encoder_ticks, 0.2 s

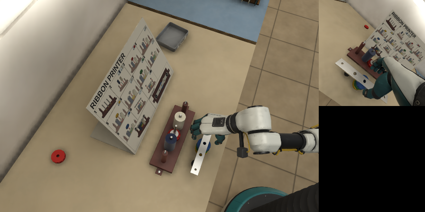R joints 6 14 109 -1 -80 25, 462 -332 109, 1 0 -100, 93 -37 1, 64, tips 15 7 125, 21 86 126, 4 86 126, -12 86 122, -28 89 109. Torso joints 436. Base. Camera 698 -6 977, -9 -47 -88, -99 10 5
2113,2206,3286,2035,1138,2329,64,15,7,125,21,86,126,4,86,126,-12,86,122,-28,89,109,436,0,0,2048

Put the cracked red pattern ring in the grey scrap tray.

2196,2252,3246,2110,1102,2294,64,15,6,125,21,86,126,4,86,126,-12,86,122,-28,89,110,436,0,0,2048
